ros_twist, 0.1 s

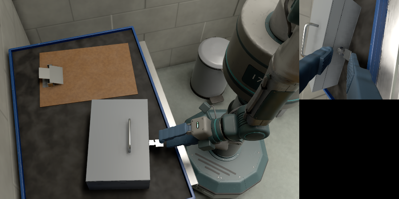R 491 -180 47, 33 -71 -62, -32 53 -79, 34. Camera 873 -76 908, -47 -22 -85, -48 88 4

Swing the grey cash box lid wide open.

twist: {linear: {x: 0.005, y: -0.018, z: 0.032}, angular: {x: 0.56, y: 0.10, z: 0.36}}
gripper: {position: 0.034}
